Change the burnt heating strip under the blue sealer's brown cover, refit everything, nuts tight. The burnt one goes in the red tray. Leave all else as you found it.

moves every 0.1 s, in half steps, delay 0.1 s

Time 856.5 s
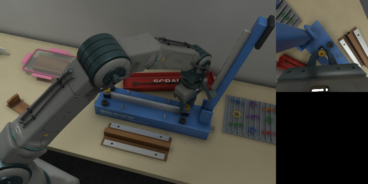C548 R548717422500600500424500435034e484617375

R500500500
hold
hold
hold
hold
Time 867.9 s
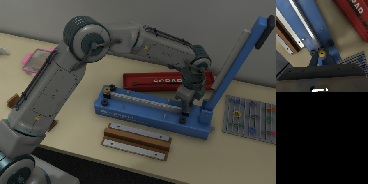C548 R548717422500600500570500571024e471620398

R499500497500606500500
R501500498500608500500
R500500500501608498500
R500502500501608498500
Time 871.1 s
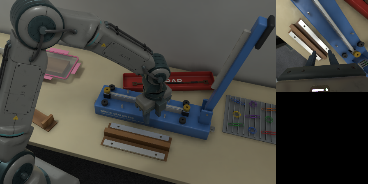C548 R515712406501600500573499568040e448598384

R451522477499426502500
R473542487499458502500
R489554495500484500500
R500550500
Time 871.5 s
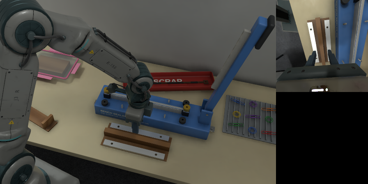C548 R504715401500600500530500595040e446595377

R501536498
R500520500
hold
hold
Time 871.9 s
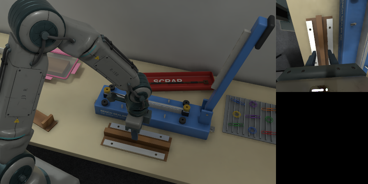C548 R504725400500600500527500596040e450598381

hold
R501512498500500500486
R501526498
R499536497
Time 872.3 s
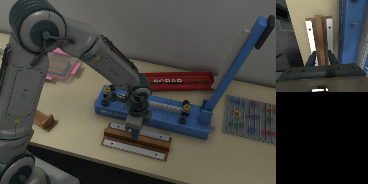C548 R504726400500600500527500596031e451598381

R498538499
R500532500
R502522501
R500510500
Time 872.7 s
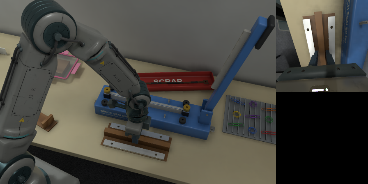C548 R504734400500600500527500596026e456602384

hold
hold
R500500500500500500497
R500500500500500500496
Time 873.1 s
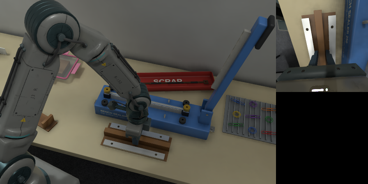C548 R504735400500600500527500596026e457602385

R500500500500500500497
hold
R500500500500500500497
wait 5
R500492500500500500496
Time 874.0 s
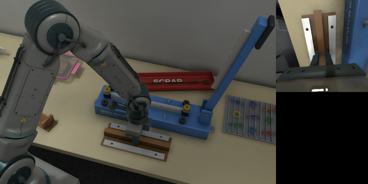C548 R504735400500600500527500596019e457602385

R500480500
R500464500
R498452499
R500438500
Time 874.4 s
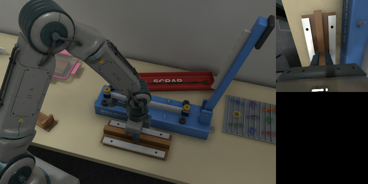C548 R504730400500600500527500596019e454600383

R501430503
R502432510
R504444520
R510460535
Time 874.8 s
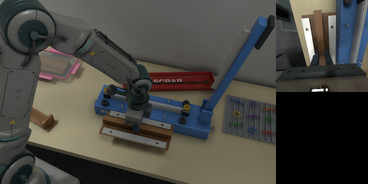C548 R504716401500600500527500596019e446595378

R514474551
R517486563
R518496570
R519500573
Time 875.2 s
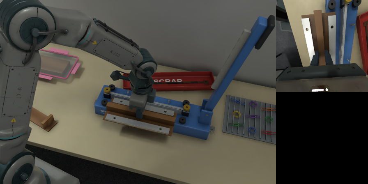C548 R506712411500600500527500596019e445596380

R517500572
R515498562
R513498552
R509498537
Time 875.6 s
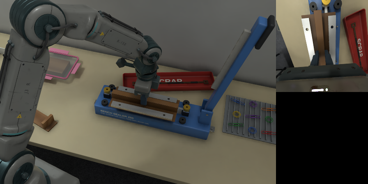C548 R511712427500600500527500596019e448601389

R506498525
hold
R501498503
hold
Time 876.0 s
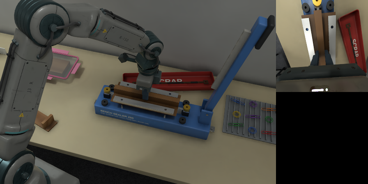C548 R512712432500600500527500596019e450603392

hold
R500502500
R501508498
R501512498
R500514500
R500514500
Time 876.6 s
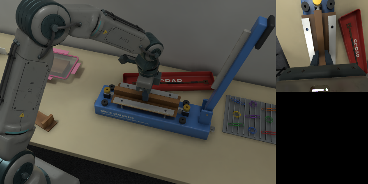C548 R512714431500600500527500596019e450604393

R500514500
R500510500
R500506500
R500502500
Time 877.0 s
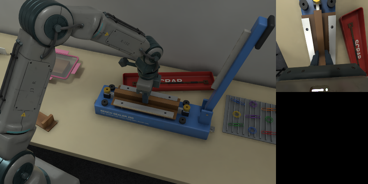C548 R512717431500600500527500596019e451605394

hold
hold
R500504500
R500512500
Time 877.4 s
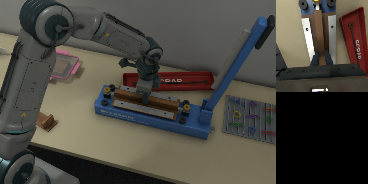C548 R512717431500600500527500596019e451605394

R500516500
R500514500
R500508500
hold
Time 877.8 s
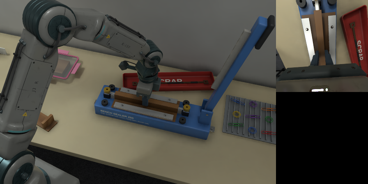C548 R512721432500600500527500596019e452606395

hold
hold
R498500499500500500511
hold
hold
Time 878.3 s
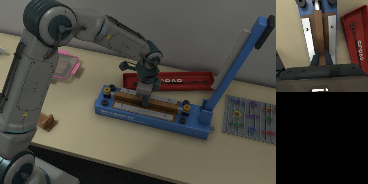C548 R512721432500600500527500596030e453607396

hold
R501490498
R501474498
R507460494500488500500
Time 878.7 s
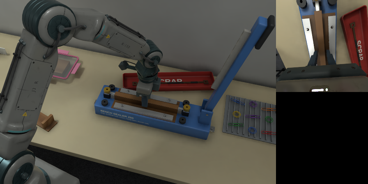C548 R512720431500600500527500596030e452606395

R518458489500466500500
R536468479498438499500
R551484471498412499500
R559496468500398500500
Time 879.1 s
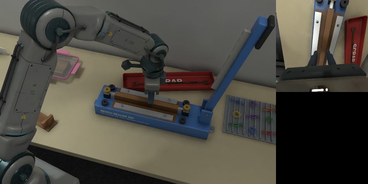C548 R517712428500600500494500600030e453604390

R561502464497392501500
R559502463498390499500
R561500464500392500500
R561500464500392500500
